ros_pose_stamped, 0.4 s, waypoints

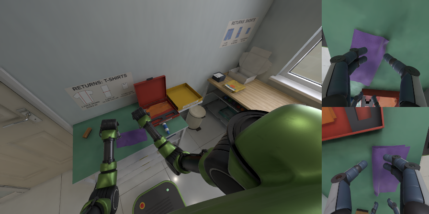R 603 -94 857, 0 0 -100, -100 5 0, 35, tips 0 -27 145, 12 26 147, -12 25 147. L 601 96 857, 0 0 -100, 100 9 0, 36, tips 0 27 145, 12 -26 146, -12 -26 147. Base. Camera 105 -34 1615, 59 -29 -75, -43 -90 0
right_pose: {position: {x: 0.6032, y: -0.0937, z: 0.8574}, orientation: {x: -0.689, y: 0.725, z: 0.000, w: 0.001}}
right_gripper: {position: 0.0355}
right_thumb: {thumb_x: 0.0000, thumb_y: -0.0271, thumb_z: 0.1453}
right_index: {index_x: 0.0115, index_y: 0.0258, index_z: 0.1466}
right_middle: {middle_x: -0.0115, middle_y: 0.0252, middle_z: 0.1469}
left_pose: {position: {x: 0.6005, y: 0.0958, z: 0.8573}, orientation: {x: -0.675, y: -0.738, z: 0.000, w: 0.001}}
left_gripper: {position: 0.0363}
left_thumb: {thumb_x: 0.0000, thumb_y: 0.0273, thumb_z: 0.1452}
left_index: {index_x: 0.0115, index_y: -0.0262, index_z: 0.1464}
left_middle: {middle_x: -0.0115, middle_y: -0.0261, middle_z: 0.1466}
base: {forward: 0.0000, left: 0.0000, turn_left: 0.000}

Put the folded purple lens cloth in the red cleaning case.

right_pose: {position: {x: 0.6051, y: -0.0838, z: 0.8050}, orientation: {x: -0.643, y: 0.765, z: 0.002, w: 0.000}}
right_gripper: {position: 0.0253}
right_thumb: {thumb_x: 0.0000, thumb_y: -0.0222, thumb_z: 0.1445}
right_index: {index_x: 0.0115, index_y: 0.0219, index_z: 0.1459}
right_middle: {middle_x: -0.0115, middle_y: 0.0209, middle_z: 0.1464}
left_pose: {position: {x: 0.6285, y: 0.1012, z: 0.8057}, orientation: {x: -0.719, y: -0.695, z: 0.001, w: 0.000}}
left_gripper: {position: 0.0278}
left_thumb: {thumb_x: 0.0000, thumb_y: 0.0232, thumb_z: 0.1449}
left_index: {index_x: 0.0115, index_y: -0.0230, index_z: 0.1465}
left_middle: {middle_x: -0.0115, middle_y: -0.0221, middle_z: 0.1463}
base: {forward: 0.0001, left: -0.0002, turn_left: 0.000}
